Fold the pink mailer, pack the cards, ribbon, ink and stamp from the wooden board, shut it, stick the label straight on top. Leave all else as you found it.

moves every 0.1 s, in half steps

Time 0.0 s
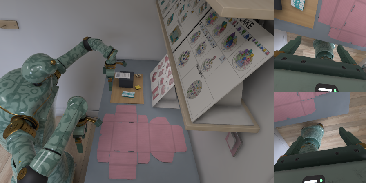C539 R449699401499600500505500400110e425669337 L472700512500600500506500400110e429660569

hold
R500498500 B502504499
B506515496
L499500503 B510527493
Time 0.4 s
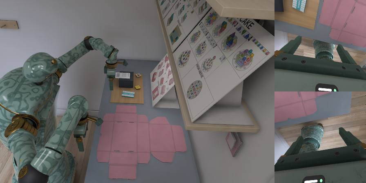C539 R450699404499600500505500400110e426669340 L474699515501600501505501400110e431660571

B514536491
B515539490
B514537491
R496500498 B511528493
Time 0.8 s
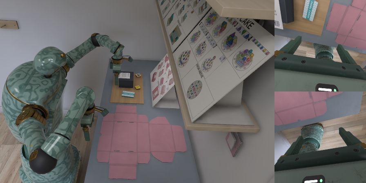C539 R455699418499600500502500400110e428669354 L481700529500600500502500400110e439660585

B506516496
hold
hold
hold
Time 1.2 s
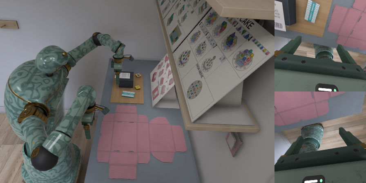C539 R455699420499600500501500400110e428669358 L482699530500600500502500400110e441659589

hold
R498496501 L498496501
R497486499e493484500 L496484498e489472498
R494468499e487464502 L494466499e477444494
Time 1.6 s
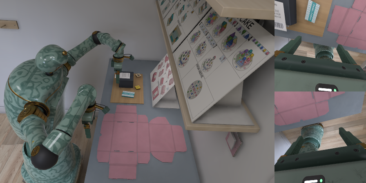C539 R455697420499600500501500400110e428668358 L482697531500600500502500400110e440657588

R493454500501500497500e483452504 L493452500501500497500e473432492
R496448501e484446506 L496448501e476434489
R500450500e484444506 L500450500e479436487
R502460499e487448506 L503460501e484444487
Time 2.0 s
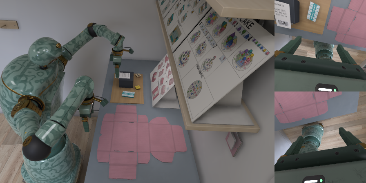C539 R454686420500600500501500400110e424656359 L481686531501600500501500400110e435642586

R502474499498500501500e491460504 L503474501498500501500e489458491
R503490501e497480502 L503492501e497480495
Re498494501 Le501494497
L502500499500500500500
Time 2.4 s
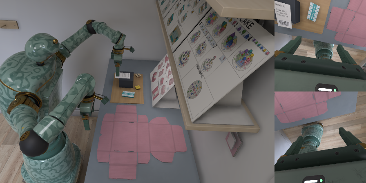C539 R455684420499600499501499400110e423651359 L482684531501600500501500400110e433636584

hold
hold
R485508549529516512500 L481560522500490500500
R473514600557532524500 L467622537503482501460
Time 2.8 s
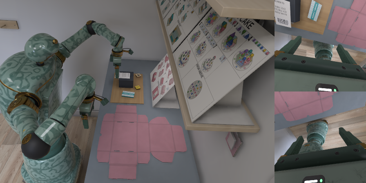C539 R453685427494599514493514401110e424653359 L479694533500600501507501400109e433639587

R468502615567542535500 L462642508506488501460
R465482613566546545500 L463632460507498500460
R466462600564550553500e505556497 L467614414504508499460
R473444590560550561500e499548496 L473596388502512499460
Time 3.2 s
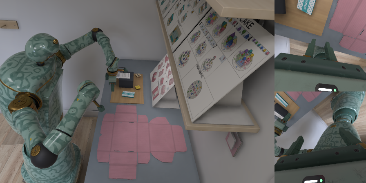C539 R446680450477576561450544426110e428667359 L472722522500600505506505400016e440650585

R483430579554548567500e497540495 L476584370496510501471
R493422565552546571500e495538496 L480568369488506501500
R506418552547542574500e494536494 L488538417
R517416539545540578500e493530497 L494510470
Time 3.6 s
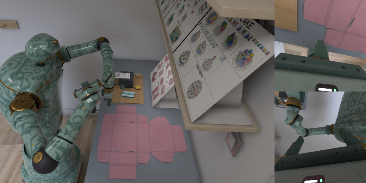C539 R445664464472534590410524463110e427675358 L469734500500600501502501400000e452658567

R532416529542538580500e488522493
R544420516540536582500
R557428506539532584500 L500498500
R567436496538530585460
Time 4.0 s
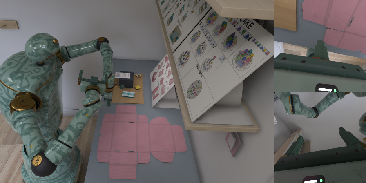C539 R456647467488494599406470487110e426679357 L469734500500600500502500400000e452658567

R578446487536528587460
R585458479538528585460
R591472471538528585460
R595488463536528587460
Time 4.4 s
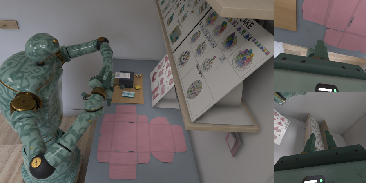C539 R475639462520472594441420489021e424681356 L469734500500600500502500400000e452658567

R598504456538528585468
R598520452538528585500
R597540447538530585500
R593554441538532585500
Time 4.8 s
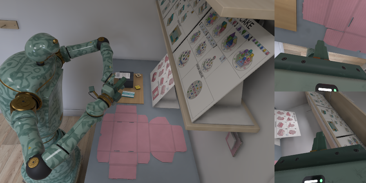C539 R497646452558474577496405470000e422680355 L469734500500600500502500400000e452658567

R583572437537532584500
R575588436536534582500
R561604433534538583500
R545616431532540584500
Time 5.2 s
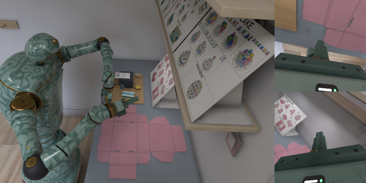C539 R512666438583502555540429442000e420679354 L469734500500600500502500400000e452658567

R525628433528540585500
R506636433525542584500
R486640435522546584500
R463640438518546584500
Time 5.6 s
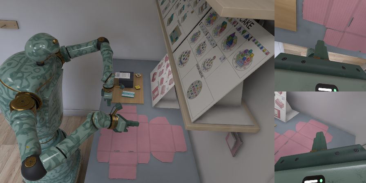C539 R512696423582548532549472417000e419678353 L469734500500600500502500400000e452658567

R441634441513546585500
R419628443509546585500
R397616443503546584500
R380602446497546586500
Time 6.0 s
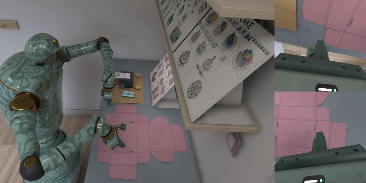C539 R497720412551585515529500404000e418678352 L469734500500600500502500400000e452658567

R365582449491544588500e507482503
R365558453487538581500
R413528471489522553500
R469508489
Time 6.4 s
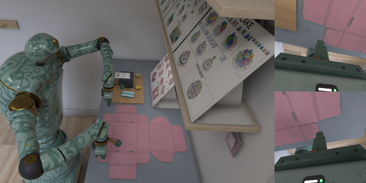C539 R472733403502600501502501400000e418675352 L469734500500600500502500400000e452658567

hold
hold
R492544496500502500500 L504544499500502500500
R487584492 L509582499
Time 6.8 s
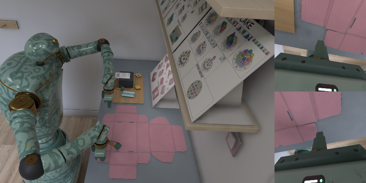C539 R470740402500600501501501400000e418677352 L470740500500600500501500400000e452660567

R491570494 L506568498
R496536498 L502536499
R497518499 L497520499
R498518501 L497518499
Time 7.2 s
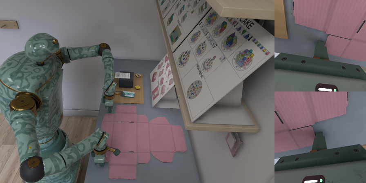C539 R469748401500600501501501400000e417681352 L470748500500600500501500400000e454668565

hold
R500510500 L500506500
hold
hold
R501506504 L499504496
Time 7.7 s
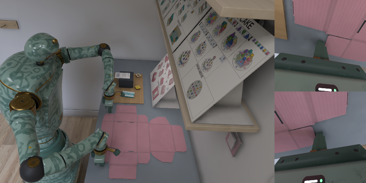C539 R469748401500600501501501400000e418681352 L470749500501600500501500400000e454668565

R501502509 L499502491
R500500514500500500500 L498500487
R501500516 L500500486
hold
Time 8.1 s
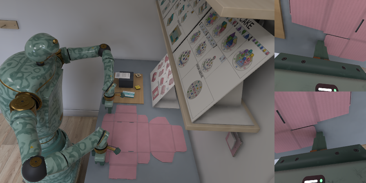C539 R469748403500600499501499400000e419681353 L470749498500600501501501400000e454668563

hold
hold
R500492507 L501492494
R500484507 L500484493
R500478507507500500500 L499478491493500500500
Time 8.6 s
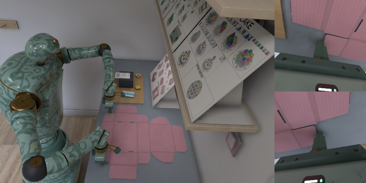C539 R470747403500600499501499400000e419680353 L471747498500600501501501400000e454667563

R498474511512500499500 L496474491488500501500
R498472516514500500500 L498470487486500500500
R499470520519500499500 L499468484481500501500
R499470524522500500500 L499470477478500500500
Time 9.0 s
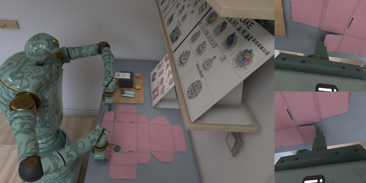C539 R470741405500600508501508400000e417679352 L471741497500600492501492400000e453666568

R498474523520500501500 L498474479480500499500
R499484503517500501500 L499482498484500501500
R499494481512500499500 L498492518488500501500
R498496487506500498500 L498496516493500500500
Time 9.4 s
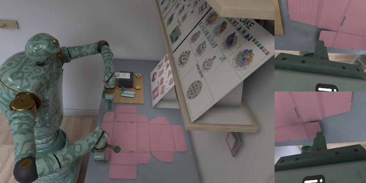C539 R470737405499598520501520402000e413678350 L471738496500598481501481402000e450667574

R498498504502500499540 L499500498497500499540
R500508514500500500540 L500510486500500500540
R501520519500500500535 L500520478500500500540
R498536518 L499534481500500500517
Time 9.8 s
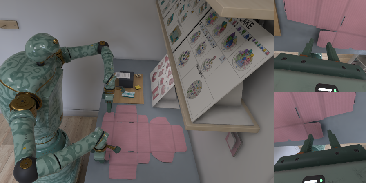C539 R470739407500598521501521402044e414679350 L470739495500598480501480402040e451669573

R498544518 L499542484
R500530522 L497532478
R499510524503500501500 L499512474497500499500
R497492521510500501500 L499490481490500499500
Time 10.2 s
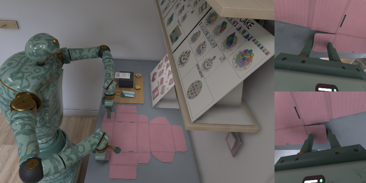C539 R470746412499598521501521402045e417682352 L471746490500598479501479402046e453673568

R498478516519500499500 L498476487481500501500
R499472517526500499500 L497472485476500499500
R500472514526500499500 L498472487473500499500
R499472513526500499500 L500472486473500499500
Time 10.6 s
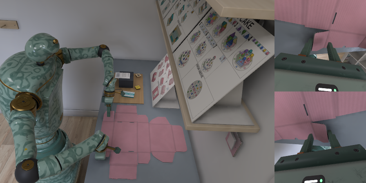C539 R470741414499593537500537407044e413681350 L470741487500593464501464407045e450675575

R499474517524500501500 L499474484476500499500
R499478527516500499500 L498478475484500501500
R498482537 L500480464
R499486542 L498486458
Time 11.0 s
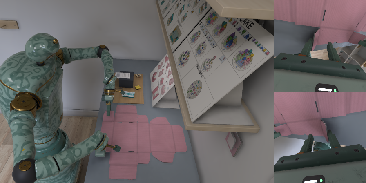C539 R469736420500588547501547412044e413681350 L471736481500588453501453412045e450677575

R500490543e527494511 L498490458
R499494546 L500494457
R499498546 L501498454
R498506547 L499506452
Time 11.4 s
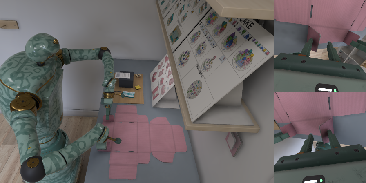C539 R469735430500588547501547412044e419681353 L471735472500588453501453412045e454676567

R498516547 L498516453
R499528542 L498528461
R498530530499500498500 L499530469501500497500
R501504504490504492500 L499506496511496491500
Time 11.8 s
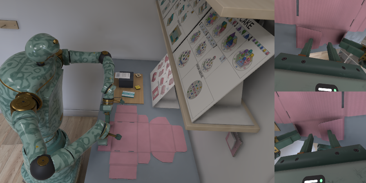C539 R469739438500588547501547412044e424684357 L471740463500588453501453412045e456679558

R500478478482508483500 L498480523521492484500
R501472461476510478500 L498474540524492479500
R499482455474508479486 L499484546526492478486
R502492463474506479500 L502494539526494478500
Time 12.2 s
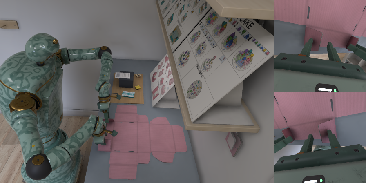C539 R469736431515594531501531405036e421680354 L471736470516594470501469405033e456667556

R503498472476504478500 L503500529526496478500
R502500474474502476500 L501500526526496478500
R502500474473502477500 L501500526526496478500
R501500476474504479500 L503500527526496478500
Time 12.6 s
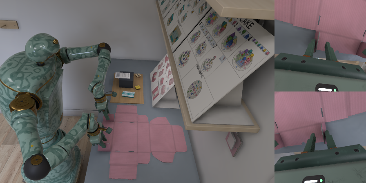C539 R470736425533594512502512401030e421679354 L471736476533594489500488401031e456659549

R502498477477504479500 L502500525524496479500
R501498487486502486500 L500500514516498487500
hold
hold
